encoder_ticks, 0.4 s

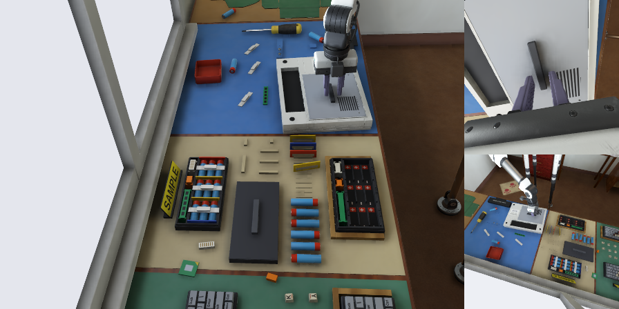R joints 40 108 -114 114 -82 61 -25, 675 87 824, 0 1 -100, -100 -7 0, 26. Torso joints 639. Base. Camera 813 1228 1679, 11 -71 -69, -99 -7 -8
2503,3273,752,3350,1111,2744,1764,26,639,0,0,2048

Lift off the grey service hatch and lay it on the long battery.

2495,3261,738,3345,1096,2736,1770,26,639,0,0,2048
